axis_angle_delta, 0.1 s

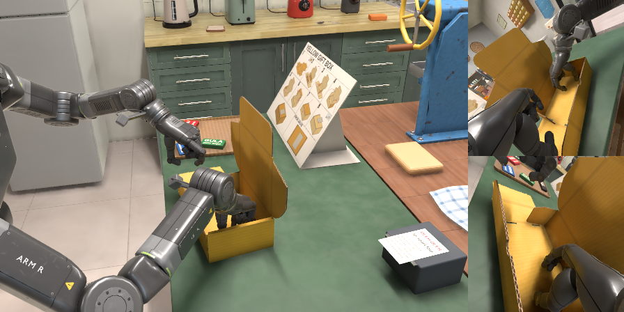R 514 2 17, 0 1 -100, 66 76 1, 45, tips 14 14 124, 23 74 125, 6 74 125, -9 40 60, -21 40 55. L 447 174 110, 16 -13 -98, -74 64 -20, 28, tips 16 -18 107, 16 -77 108, 7 -44 74, -10 -40 66, -21 -39 60. Base. Camera 331 -808 688, 20 85 -49, 97 -25 -3

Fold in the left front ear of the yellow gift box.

right position: -0.2 -0.2 -1.6; rotation: 0.19 0.47 -0.86 0.1; gripper: 4.2; thumb: 0.1 0.5 0.0; index: 0.0 0.2 0.0; middle: 0.0 0.2 0.1; ring: 0.0 0.1 -0.1; little: 0.0 0.1 0.0
left position: -0.2 0.2 -0.3; rotation: -0.19 0.15 0.97 1.0; gripper: 2.8; thumb: 0.0 0.1 0.0; index: 0.0 0.0 0.0; middle: 0.0 0.0 -0.1; ring: 0.0 -0.1 0.0; little: 0.0 0.0 0.0
base: 0.0 0.0 0.0
